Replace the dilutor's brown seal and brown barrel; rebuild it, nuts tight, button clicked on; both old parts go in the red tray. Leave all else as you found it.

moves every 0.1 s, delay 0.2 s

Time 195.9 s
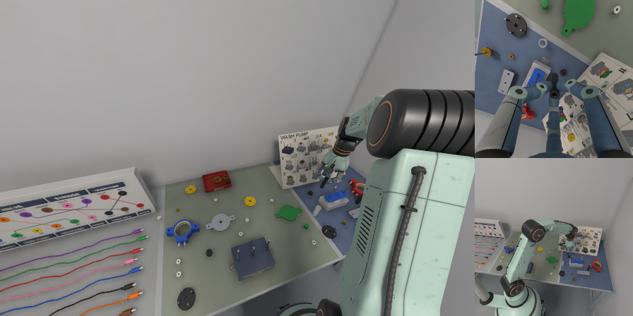C540 R603624366500600500469499595010t500489646i512507646m488507647e567526295

R519493495t500507497i492496496m510493495
R510505497t500506497i494497497m508494495
R504507499
hold
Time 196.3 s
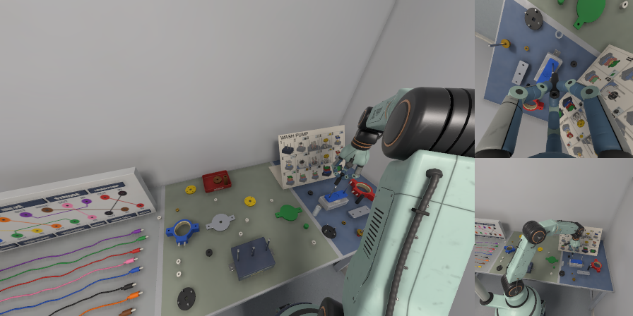C540 R611619363500600500469500595010t500489647i512507646m488507647e569525293

hold
hold
hold
R500502499
R501504499
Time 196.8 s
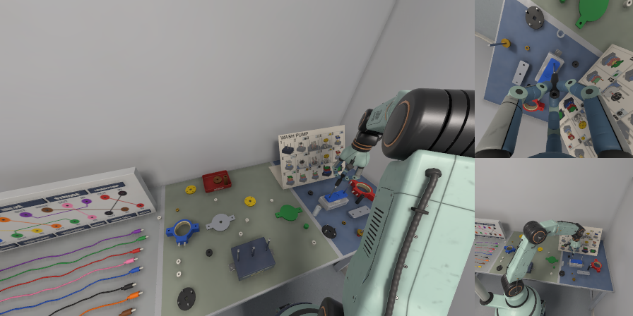C540 R612620363500600500469500595011t500488647i512507646m487507646e570526294

R501505500
R500505500
R500505500
R500504500
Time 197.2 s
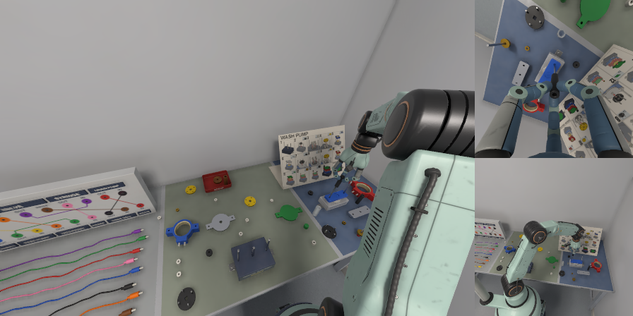C540 R612622363500600500469500595011t500488647i512507646m487507646e570526294

hold
hold
hold
R499513500500500499500
R499527500
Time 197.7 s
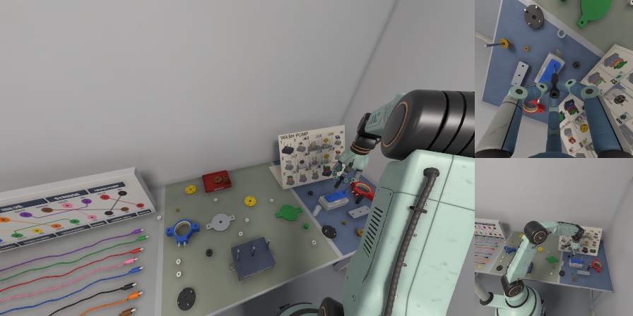C540 R612623363500600500469500595011t500488647i512507646m487507646e571527295

R499535500500500499500
R499535500500500498500
R499531500
R499522500
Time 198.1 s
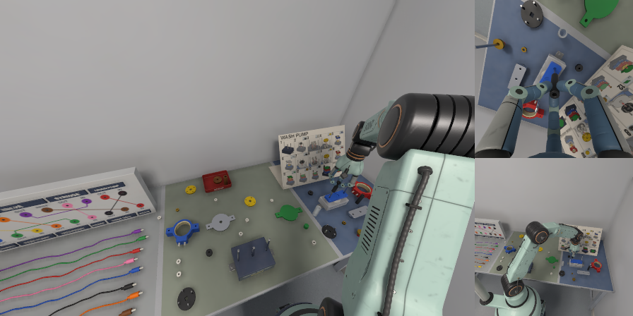C540 R612633363501600500469500595011t500488647i512507646m487507646e572529297

R500512500i493498497
hold
hold
hold
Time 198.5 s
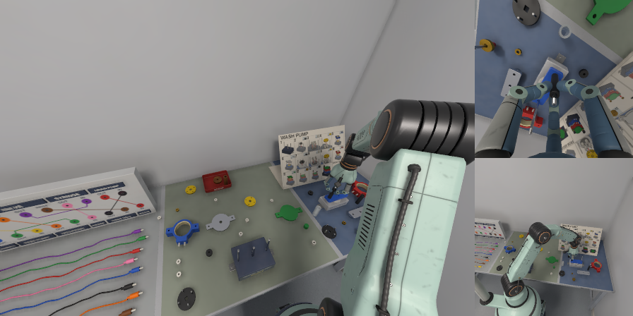C540 R612643363503600500469501595011t500489646i512507646m487507646e573532301

Rt500504498i495498498m507495497
Rt500501499i498499499m502498499
Rt500499500i501500500m499501500
Rt500497500i503502500m497502500
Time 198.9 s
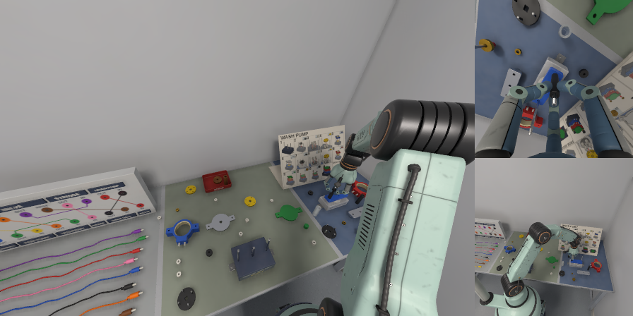C540 R612643363503600500469501595011t500488646i511507646m487507646e573532301

Rt500495500i505503500m496503500
Rt500491500i507504500m494504500
Rt500493500i504502500m497502500
hold
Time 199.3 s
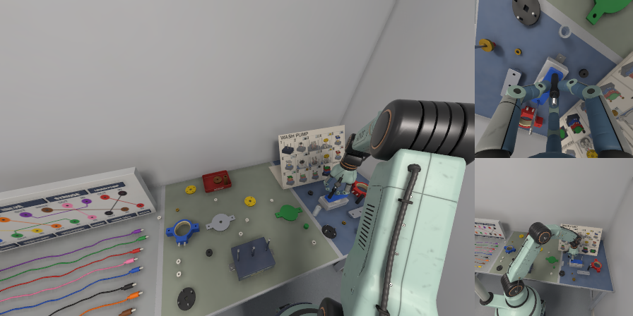C540 R612643363503600500469501595017t500485647i514509646m485509647e573532301

hold
hold
R500488500t500497500i503501501m497501500
R500474500
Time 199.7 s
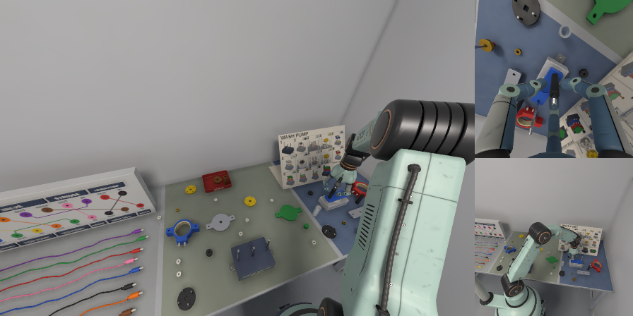C540 R612643363503600500469501595027t500478647i518511646m481511647e573532301

R503463500
R509459500
R521465502
R534477503
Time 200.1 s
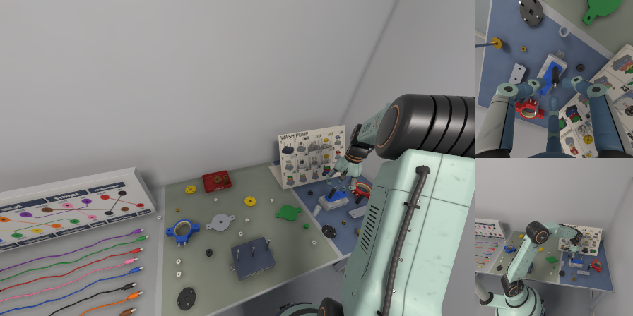C540 R613628363503600500469501595033t500476647i520512647m479512647e571528296

R543494503500500501500
R546508503
R545518504
R543524504500501500500
